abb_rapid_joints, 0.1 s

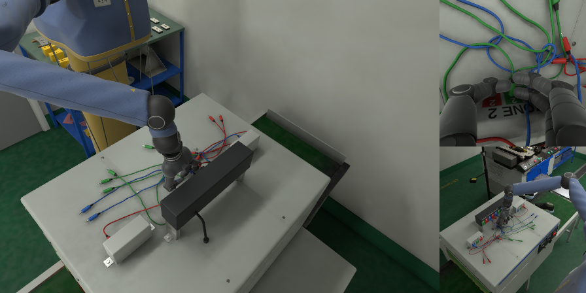R joints 96 42 -108 89 -65 13 47, 854 -245 24, 1 25 -97, -3 97 25, 2, tips 0 -14 159, 15 9 160, -15 12 161. Torso joints 934. Base. Camera 1302 -660 887, -41 54 -74, 73 68 9
MoveAbsJ [96.0,42.1,-107.8,89.0,-64.9,13.5,46.8], vmax, fine, tool0;
g_MoveTo 2.0;
Set_thumb [0.0,-13.8,159.0];
Set_index [15.2,9.1,160.4];
Set_middle [-15.2,12.3,160.7];
Set_torso [933.6];
Set_base [0.0,0.0,0.0];

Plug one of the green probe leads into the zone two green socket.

MoveAbsJ [95.9,42.0,-107.6,88.7,-65.2,14.1,47.3], vmax, fine, tool0;
g_MoveTo 0.0;
Set_thumb [0.0,-12.8,153.5];
Set_index [15.2,11.6,156.4];
Set_middle [-15.2,11.8,156.7];
Set_base [-0.1,0.0,0.0];
